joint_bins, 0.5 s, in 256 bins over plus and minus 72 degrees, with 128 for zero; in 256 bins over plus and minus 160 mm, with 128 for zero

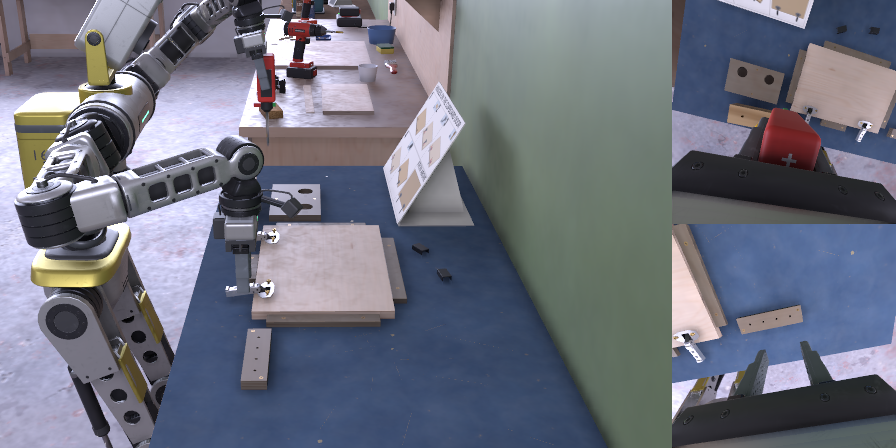R joints 113 90 -104 119 -86 98 -151, 329 -400 1035, 0 -1 -100, 0 -100 1, 45. L joints 131 63 -91 119 114 -105 60, 346 252 1209, 21 1 -98, 2 -100 0, 42. Torso joints 445. Base. Camera 419 -1593 1647, 5 92 -40, 100 -5 1

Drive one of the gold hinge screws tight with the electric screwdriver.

128 128 128 128 128 128 128 105 130 118 130 127 134 129 138 74 128 128 128 128
